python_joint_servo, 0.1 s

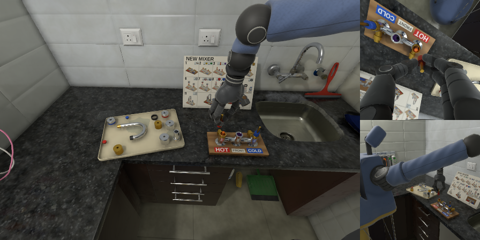R joints 125 48 -118 130 -72 16 62, 590 -240 164, 1 3 -100, -30 95 3, 8, tips 0 -16 176, 15 14 178, -15 15 178. Torso joints 659. Base. Head -6 44. Camera 137 -16 618, 71 -7 -70, -10 -99 0
arm.servo_j([2.185, 0.834, -2.067, 2.273, -1.265, 0.279, 1.078])
arm.gripper.move(0.008)
arm.move_thumb(0.000, -0.016, 0.176)
arm.move_index(0.015, 0.014, 0.178)
arm.move_middle(-0.015, 0.015, 0.178)
torso.move(0.659)
base.move(0.000, 0.000, 0.000)
head.move(-0.102, 0.766)

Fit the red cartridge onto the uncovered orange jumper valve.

arm.servo_j([2.211, 0.856, -2.118, 2.289, -1.253, 0.273, 1.064])
arm.gripper.move(0.000)
arm.move_thumb(0.000, -0.003, 0.171)
arm.move_index(0.015, 0.005, 0.174)
arm.move_middle(-0.015, 0.005, 0.174)
head.move(-0.100, 0.766)
